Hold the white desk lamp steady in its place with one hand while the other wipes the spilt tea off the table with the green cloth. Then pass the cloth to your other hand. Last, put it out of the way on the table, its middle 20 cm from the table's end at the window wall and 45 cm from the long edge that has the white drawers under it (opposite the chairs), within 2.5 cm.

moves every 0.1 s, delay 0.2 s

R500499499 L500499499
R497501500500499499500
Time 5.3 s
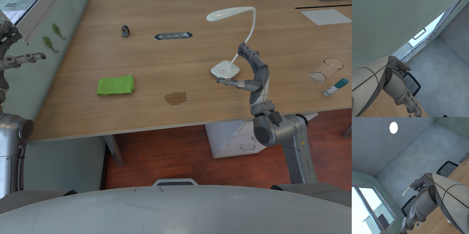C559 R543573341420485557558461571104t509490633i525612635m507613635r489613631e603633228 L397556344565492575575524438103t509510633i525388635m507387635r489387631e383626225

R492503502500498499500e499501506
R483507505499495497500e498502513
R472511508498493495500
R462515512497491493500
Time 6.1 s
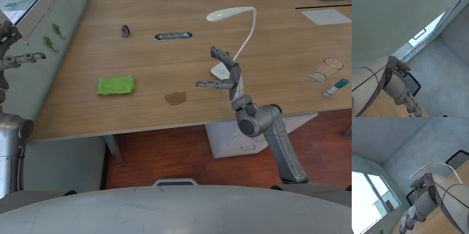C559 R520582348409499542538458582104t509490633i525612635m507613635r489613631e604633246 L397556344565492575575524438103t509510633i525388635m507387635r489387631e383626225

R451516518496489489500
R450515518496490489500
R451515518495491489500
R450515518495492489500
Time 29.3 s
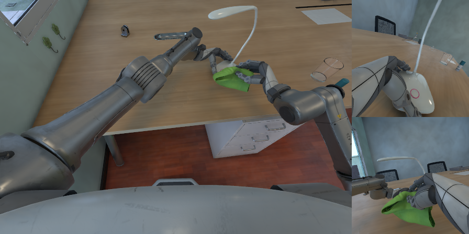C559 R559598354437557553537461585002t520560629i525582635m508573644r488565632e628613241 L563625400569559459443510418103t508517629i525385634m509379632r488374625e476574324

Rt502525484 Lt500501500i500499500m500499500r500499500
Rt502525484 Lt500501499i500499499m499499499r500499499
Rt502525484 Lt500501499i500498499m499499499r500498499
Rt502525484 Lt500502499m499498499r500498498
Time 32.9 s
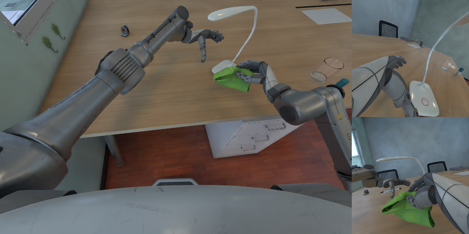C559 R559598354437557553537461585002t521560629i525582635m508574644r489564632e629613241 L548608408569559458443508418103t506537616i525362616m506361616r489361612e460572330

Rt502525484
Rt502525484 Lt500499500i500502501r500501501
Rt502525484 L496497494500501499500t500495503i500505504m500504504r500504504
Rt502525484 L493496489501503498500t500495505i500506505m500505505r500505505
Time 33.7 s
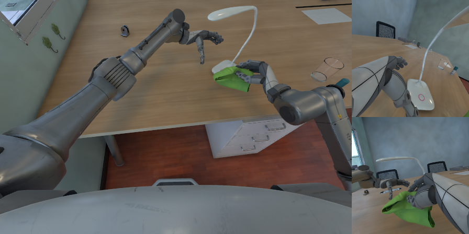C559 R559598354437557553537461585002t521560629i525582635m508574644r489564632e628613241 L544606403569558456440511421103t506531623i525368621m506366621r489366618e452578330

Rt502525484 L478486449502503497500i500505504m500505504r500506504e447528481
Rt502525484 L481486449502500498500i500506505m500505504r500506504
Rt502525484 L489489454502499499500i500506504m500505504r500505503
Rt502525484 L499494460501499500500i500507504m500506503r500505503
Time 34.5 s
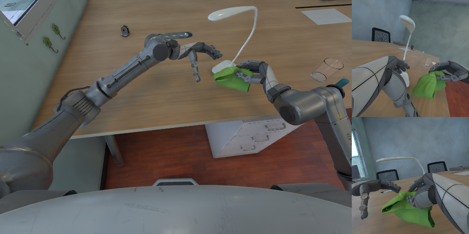C559 R560598355437557553537461585002t521560629i525582635m508574644r489564632e629613241 L537601368570558458439518423103t507524626i525383632m506381631r489381628e419601317

Rt502525484 L519509488t501495502i500505503m500505503r500506502
Rt502525484 L514507490t500496502i500506502m500506502r500506501
Rt502525484 L508504494t500496502i500505501m500506501r500505501
Rt502525484 L504502496t501494503i500505500m500505500r500505500
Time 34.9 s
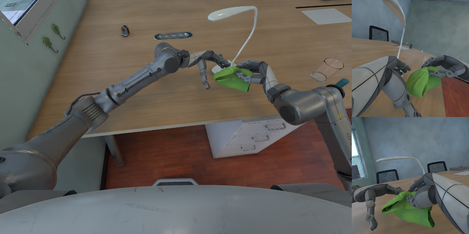C559 R559598355437557553537461585002t521560629i525582635m508574644r489564632e629613241 L546605363570558458439518423103t508519628i525389635m507386635r489388631e424605315

Rt502525484 Lt501494503i500504500m500505500r500505500
Rt502525484 L499499499t501495503i500504500m500505500r500505500
Rt502525484 Lt500496502i500504500m500506500r500505500
Rt502525484 Lt501495502i500504500m500505500r500505500
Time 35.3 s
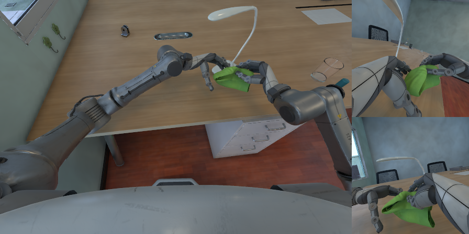C559 R559598355437557553537461585002t521560629i525582635m508574644r489564632e629613241 L547606362570557458439518423102t508513632i525395636m507393635r489394631e425605315

Rt502525484 Lt501495501i500504500m500505500r500505500
Rt502525484 Li500504500m500505500r500505500
Rt502525484 Lt501495500i500504500m500505500r500505500
Rt502525484 Lt501495500i500504500m500505500r500505500
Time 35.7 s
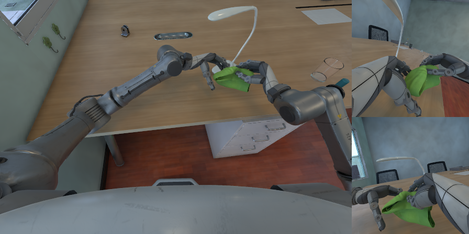C559 R559598355437557553537461585002t521560629i525582635m508574644r489564632e629613241 L547606362570557458439518423090t509507634i525401636m507400635r489401631e425605315

Rt502525484 Lt501495500i500504500m500505500r500505500
Rt502525484 Lt501495500i500504500m500505500r500505500
Rt502525484 Lt501495500i500504500m500505500r500505500
Rt502525484 Lt501494500i500504500m500505500r500505500
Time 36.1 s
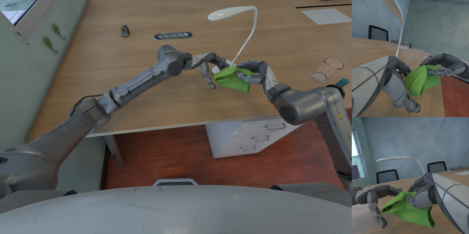C559 R559598355437557553537461585002t521560629i525582635m508574644r489564632e629613241 L547606362570557458439518423078t510500634i525406636m506406635r489407631e425605315

Rt502525484 Lt501494500i500504500m500505500r500505500
Rt502525484 Lt501494500i500504500m500505500r500505500
Rt502525484 Lt501494500i500504500m500505500r500505500
Rt502525484 Lt501494500i500505500m500505500r500505500
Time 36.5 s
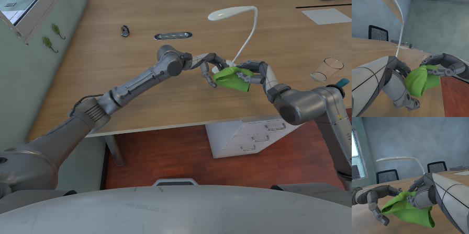C559 R559598355437557553537461585002t521560629i525582635m508574644r489564632e629613241 L547606362570557458439518423065t511493634i525411636m506412635r489413631e425605315

Rt502525484 Lt501494500i500505500m500505500r500505500
Rt502525484 Lt501495500i500505500m500505500r499505500
Rt502525484 Lt501495500i500505500m500505500r499505500
Rt502525484 Lt501495500i500506499m500505500r500505500
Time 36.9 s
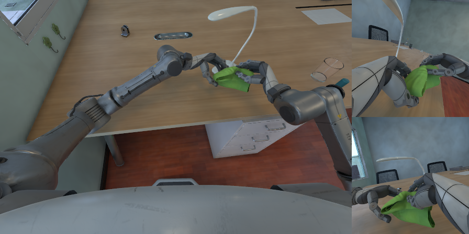C559 R559598355437557553537461585002t521560629i525582635m508574644r489564632e629613241 L547606362570557458439518423054t512487634i525416636m506418635r489419631e425605315

Rt502525484 Lt501495500i500506499m500505500r500505500
Rt502525484 Lt501495500i500505500m500505500r500505500
Rt502525484 Lm500505500r500505500
Rt502525484 Lt501496500i500504500m500505500r500505500
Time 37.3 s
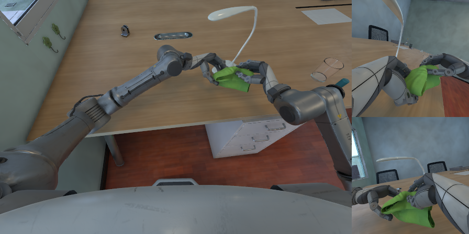C559 R559598355437557553537461585002t521560629i525582635m508574644r489564632e629613241 L547606362570557458439518423041t513481634i525423635m506424635r489425631e425605315

Rt502525484 Lt501496500i500505500m500505500r500505500
Rt502525484 Li500505500m500505500r500505500
Rt502525484 Lt501496500i500504500m500505500r500505500
Rt502525484 Lt501496501i500505500m500505500r500505500
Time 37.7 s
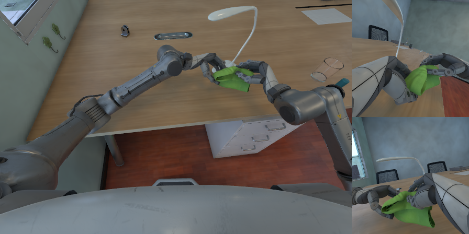C559 R559598355437557553537461585002t521560629i525582635m508574644r489564632e629613241 L547606362570557458439518423030t514476634i525428635m506431635r489432631e425605315

Rt502525484 Li500505500m500505500r500505500
Rt502525484 Lt501496500i500505500m500505500r500505500
Rt502525484 Lt501494500i500506500m500505500r500505500
Rt502525484 Lt501494500i500506500m500505500r500505500
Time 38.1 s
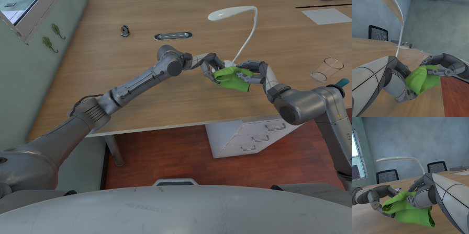C559 R559598355437557553537461585002t521560629i525582635m508574644r489564632e629613241 L547606362570557458439518423020t515472634i525433636m506438635r489439631e425605315

Rt502525484 Lt501495500i500506500m500505500r500505500
Rt502525484 L499499500t501494500i500507500m500505500r500505500
Rt502525484 Lt501494500i500507499m500506500r500505500
Rt502525484 Lt501493500i500509499m500506500r500504500
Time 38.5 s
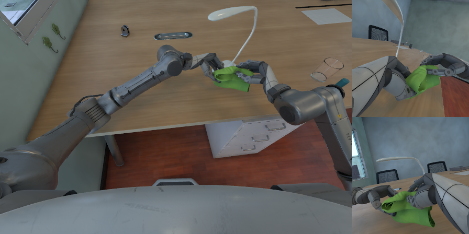C559 R559598355437557553537461585002t521560629i525582635m508574644r489564632e629613241 L547606362570557458439518423010t516467635i525438636m506442636r489444632e425605315

Rt502525484 Lt501494499i499508498m500504499
Rt502525484 Lt503476493i496514495m499508496
Rt502525484 Lt505461483i494522490m499513492
Rt502525484 Lt507453476i493527487m499516491
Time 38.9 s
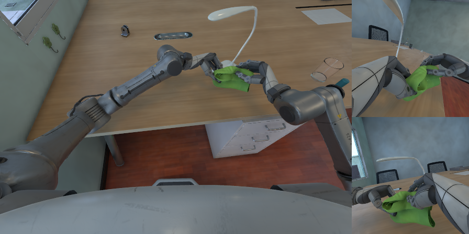C559 R559598355437557553537461585002t521560629i525582635m508574644r489564632e629613241 L547606362570557458439518423007t516467636i526443637m507445637r489448632e425605315

Rt502525484 Lt506455477
Rt502525484 L499500499t506455477
Rt502525484 Lt506455477m499517491
Rt502525484 Lt506455477
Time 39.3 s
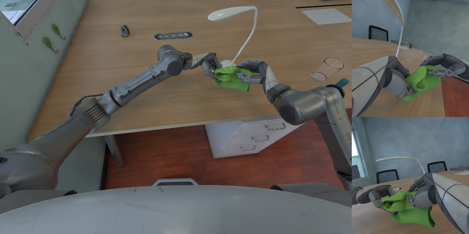C559 R559598355437557553536461585002t521560629i525582635m508574644r489564632e629613241 L547606362570557458439518423003t516464635i526444636m505444637r489448632e425605315

Rt502525484 Lt506454477i493527487
Rt502525484 Lt506454476
R500499499500500500500t501520487i499489498m498472488r500496498 Lt506454476
Rt497496500i499497500m499486492r500508500 Lt507454476i493527486
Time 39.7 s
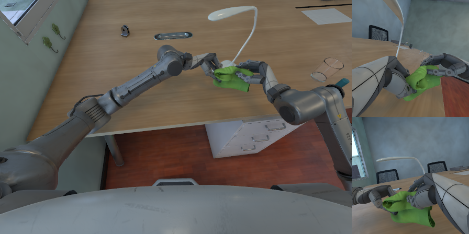C559 R559598355437557553536461585002t521560629i525582635m508574644r489564632e629613241 L547606362570557458439518423003t516464635i525444636m508444637r489448632e425605315

Rt493465506i500507500m499510495r500523501 Lt507454476
Rt491449505i500511500m499518494r500528500 Lt507454476
Rt492450502i500512500m499520495r500522499 Lt507454476
Rt496473499i500506500m500514496r500510499 Lt507454476
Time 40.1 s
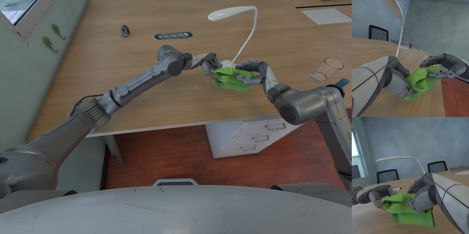C559 R560598355437557553536462585037t515531635i525588636m507581639r489585632e629613241 L547606362570558458439518423003t516464635i525445636m509444637r489448632e425605315

Rt499493499m500505498 Lt507454476
Rt500502500 Lt507454476
Lt507454476
Lt507454476
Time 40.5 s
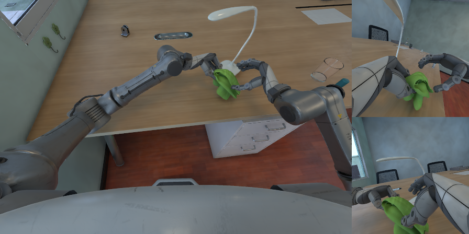C559 R560598355437557553536462585072t511506634i525594636m506594635r488595631e629613241 L547606362570558458439518423003t516464635i525445636m509444637r489448632e425605315

Lt507454476
Lt507454476
Lt507454476
Lt507454476
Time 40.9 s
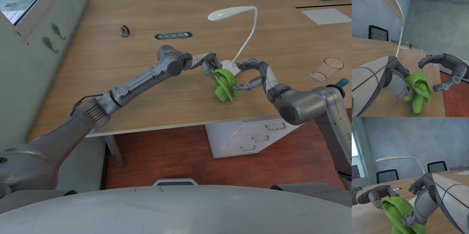C559 R560598355437557553536462585070t512508634i525594636m506594635r488595631e629613241 L547606362570558458439518423003t516464635i525445636m509444637r489448632e425605315

R500498498 Lt507454476
R503496496 Lt507454476
R508492492 L498498499t507454476
R515487486 L497498500500499500500t507454476
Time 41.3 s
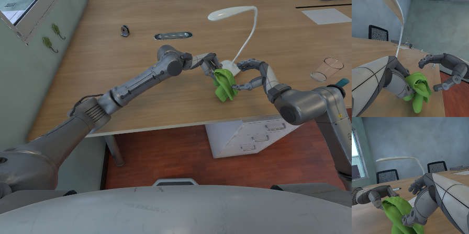C559 R560597354437557553536462585070t512508634i525594636m506594635r488595631e630612240 L547606362570557458439518423003t516464635i525445636m509444637r489448632e425605315

R522483479500501500500e517479476 L491498503499497500500t507454476
R531482474500502499500e518473465 L482496507496495501500t507454476
R533483472500503499500e517470460 L471495512494492502500t507454476
R531486473499503500500e513472459 L461493517492488503500t507454476
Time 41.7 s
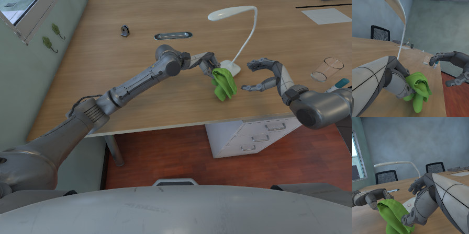C559 R570591346438557554538462584070t512508634i525594636m506594635r488595631e636604229 L543605364571557459442515420003t516464635i525445636m509444637r489448632e423605314

R526490478499503500500e508478465 L454492520491486503500t507454476
R518493484 L452491522491484504500t506454476
R510496491500501500500 L452492521491484505500t506454476
R504499496500501500500 L453492520492483506500t506454476
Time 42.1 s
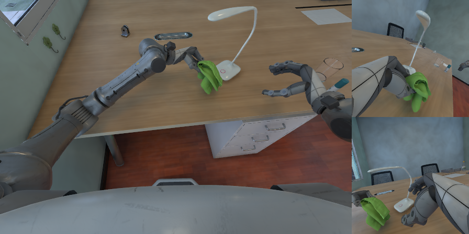C559 R581587337441558555541462583070t512508634i525594636m506594635r488595631e640593214 L525602373576556467459502409003t516463635i526445636m509444638r489448632e412605312

L455492519492483506500t506454476
R499499499 L457491517493483506500t506454476
L458491517494483507500t506454476
L459491516495482508500t506454476
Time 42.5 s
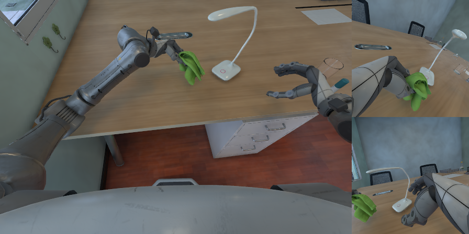C559 R583587336441558556541462583070t512508634i525594636m506594635r488595631e640593213 L508600382578559478480490402003t516463635i526445636m509444638r489448632e405602310

L460491515496482508500t506454476
L461492514497482507500t506454476
L462493514498482507500t506454476
L463493513499482508500t506454476
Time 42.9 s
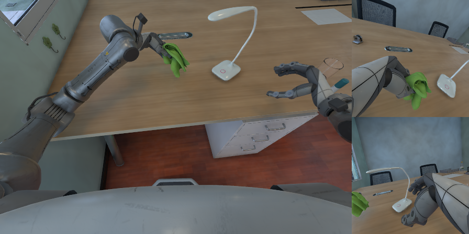C559 R583587336441558556541462583070t512508634i525594636m506594635r488595631e640593213 L489596391574567497512482402002t516463635i526445636m509444638r489448632e397598310

L464494513500482508500t506454476
L464495512500482508500t506454476
L465496512501482507500t506454477e495492502
L465496512502482507500t506454477e495493502
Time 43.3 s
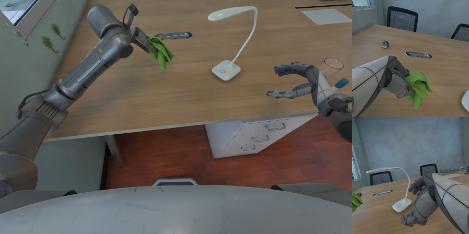C559 R583587336441558556541462583070t512508634i525594636m506594635r488595631e640593213 L475595397567574513536484408002t516463635i526445636m509444638r489448632e395596310

L465497512503481507500t506454477e498496502
L465498512503481507500t506455477e500498501
L465499512504481506500t506455476e501499501
L465501512505481506500t506455476
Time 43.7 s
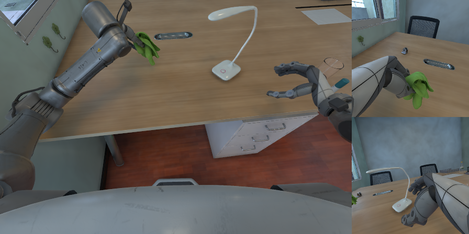C559 R583587336441558556541462583070t512508634i525594636m506594635r488595631e640593213 L457593404551579534563492423002t516463635i526445636m509443638r489448632e392593310

L465502513505482505500t506455476
L464502513506482504500t506455476
L463503513507481504500t506455476e501501500
L463505514507481503500t506455476
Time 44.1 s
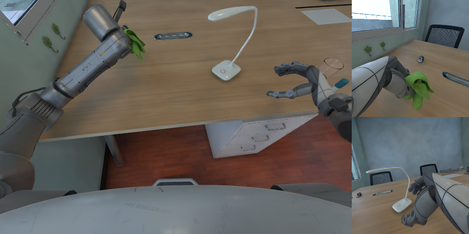C559 R583587336441558556541462583070t512508634i525594636m506594635r488595631e640593213 L441594411534579551582502443002t516462635i526444636m509443638r489448632e392594309

L463505515507482503500t506455476
L462506515507482502500t506455476
L461506515508481501500t506455476e506502502
L460507516509481501500t506455476e506501503
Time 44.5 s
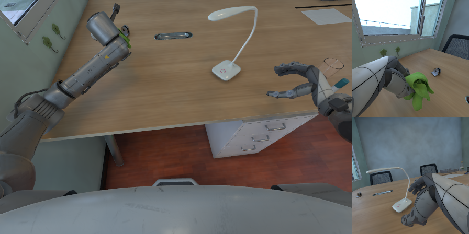C559 R583587336441558556541462583070t512508634i525594636m506594635r488595631e640593213 L424596418515574566594510467002t516462635i526444636m509443638r489448632e393595309

L460509515509483500500t506455476e506501504
L461512511508484499500t506455476e506503502
L464516504506487499500t506455476e503505498
L469521495504491500500t506455476
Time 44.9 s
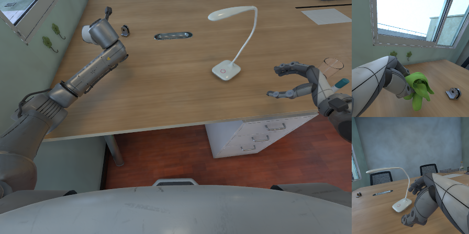C559 R583587336441558556541462583070t512508634i525594636m506594635r488595631e640593213 L407600425497565576599512493002t516462635i526444636m509443638r489448632e395595310

L474526486503494500500t506455476
L478530477t506455476
L481530473t506455476
L483529474t506455476e483514473
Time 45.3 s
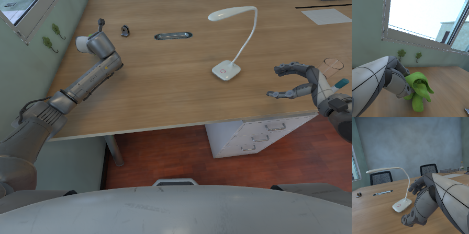C559 R583587336441558556541462583070t512508634i525594636m506594635r488595631e640593212 L395611420490562578599512503002t516462635i526444636m509443638r489448632e391601303

L485524477t506455476e485510477
L487517480t506455476e488507481
L490511485t506455476
L493506490t506455476
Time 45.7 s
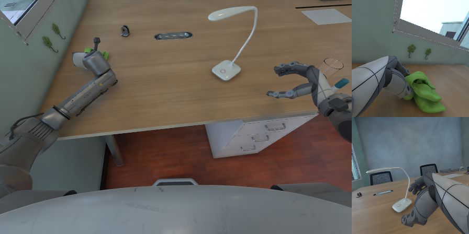C559 R583587336441558556541462583070t512508634i525594636m506594635r488595631e640593213 L388621411490562578599512503002t516462635i526444636m509443638r488448632e385606293

L497502494t506455476
Lt506455476
Lt506455476
Lt506455476
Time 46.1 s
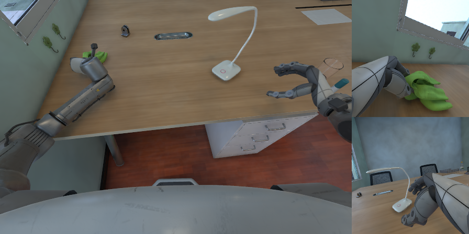C559 R583587336441558556541462583070t512508634i525594636m506594635r488595631e640593213 L387623408490562578599512503002t516462635i526444636m509443638r489448632e383607290

Lt506455476
Lt506455476
Lt506455476
L500500499t506455476
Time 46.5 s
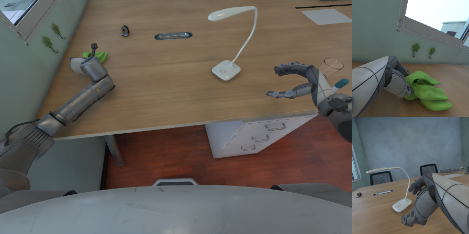C559 R583587336441558556541462583070t512508634i525594636m506594635r488595631e640593213 L386623408490562578599512503002t516462635i526444636m509443638r489448632e383607290

Lt506455476
Lt506455476
L500499500t506455476
Lt506455476
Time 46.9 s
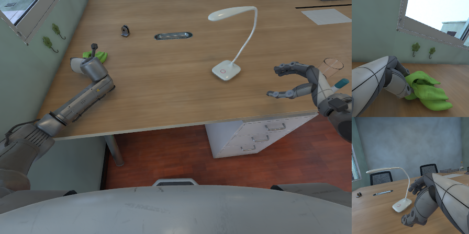C559 R583587336441558556541462583070t512508634i525594636m506594635r488595631e640593213 L387623408490562578599512503002t516462635i526444636m509443638r489448632e383607290

Lt506455476
Lt506455476
Lt506458479i493524488m496516490r500499500
Lt502479491i498505497m498500496r500487501
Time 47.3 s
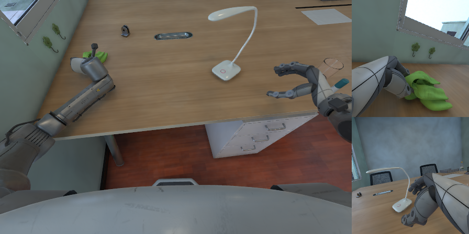C559 R583587336441558556541462583070t512508634i525594636m506594635r488595631e640593213 L387623408490562578599512503002t516462635i526444636m509443638r489448632e383607290

L499499499t497510499i500482500m499481499r500476501
Lt496524499i501471499m497472498r500465500
Lt495529500i499472498m498475498r500477499
Lt497519500i498482499m498486498r500488498
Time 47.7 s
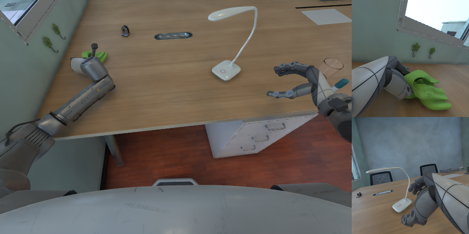C559 R583587336441558556541462583070t512508634i525594636m506594635r488595631e640593213 L387623408490562578599512503026t515469634i526429636m509426637r488424633e383607290

Lt499506500i498494500r500497499
hold
Lt500498500i500501500
Lt500499500
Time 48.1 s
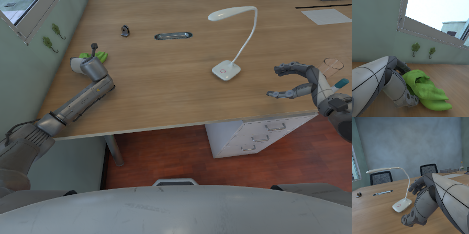C559 R583587336441558556541462583070t512508634i525594636m506594635r488595631e640593213 L386623408490562578599512503059t512487634i525411636m507412635r488412631e383607290

hold
L499499499
L498499499
hold
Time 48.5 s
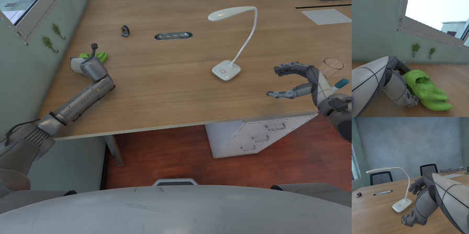C559 R583587336441558556541462583070t512508634i525594636m506594635r488595631e640593213 L386623408490562578599512503058t513486634i525412635m507412635r488412631e383607290

L497500498
hold
L497499499
L498498498
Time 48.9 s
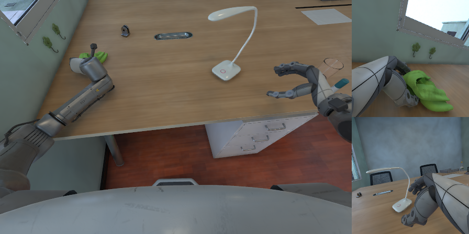C559 R583587336441558556541462583070t512508634i525594636m506594635r488595631e640593213 L386623408490562578599512503058t513486634i525412635m507412635r488412631e383607290

L498495496
L499491493
L500486489
L502481485e491496494
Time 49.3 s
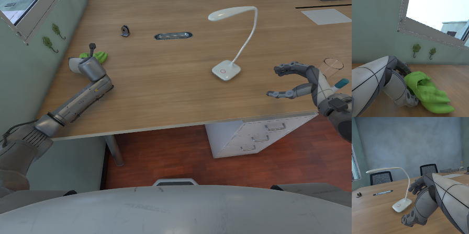C559 R583587336441558556541462583070t512508634i525594636m506594635r488595631e640593213 L385621407490562578599512503058t513486634i525412635m507412635r488412631e382607289

L506475481e490495495
L511468479e493495497
L514465478e495495499
L517465479e498495502
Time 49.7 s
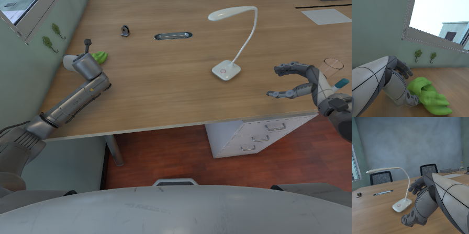C559 R583587336441558556541462583070t512508634i525594636m506594635r488595631e640593213 L388611399490562578599512503058t513486634i525412635m507412635r488412631e378605286

L516470482e500496505
L512478488
L507487493
L503494497
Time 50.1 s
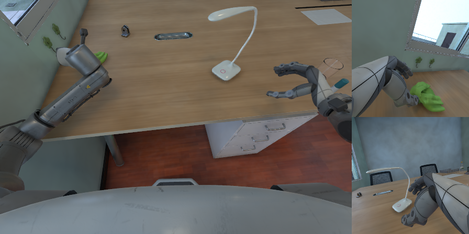C559 R583587336441558556541462583070t512508634i525594636m506594635r488595631e640593213 L394599392490562578599512503058t513486634i525412635m507412635r488412631e377603287

hold
hold
L499501505
L498503512501500499500
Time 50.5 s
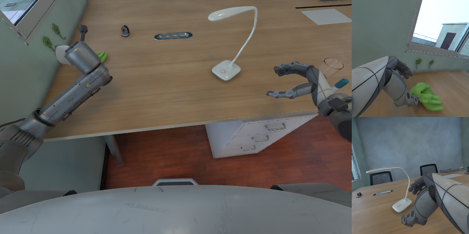C559 R583587336441558556541462583070t512508634i525594636m506594635r488595631e640593213 L395597391490562578599512503058t513486634i525412635m507412635r488412631e378603288

L498508523502500497500
L497511533502500496500e512498516
L496514542502500496500e515495521
L496516547503500495500e519494525
